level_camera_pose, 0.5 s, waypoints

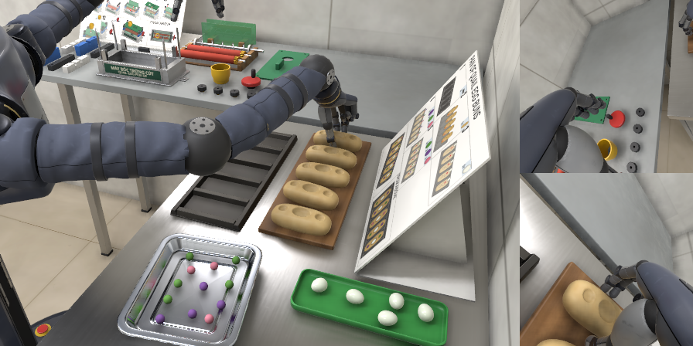R 176 566 987, 23 97 -9, 36 0 93, 59, tips 15 10 124, 24 84 125, 6 84 125, -10 40 66, -22 39 60. L -160 350 1229, 0 100 0, -96 0 -30, 96, tips 15 12 123, 21 -106 124, 4 -106 125, -13 -107 122, -28 -104 102. Camera 605, 0 56 83, 100 1 0
R544642497523597491536500593059t500500500i500500500m500500500r500500500l500500500 L460588557500600500404500470096t500500500i500500500m500500500r500500500l500500500

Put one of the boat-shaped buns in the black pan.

R544642497522597491536500593048t500505500i500495500m500495500
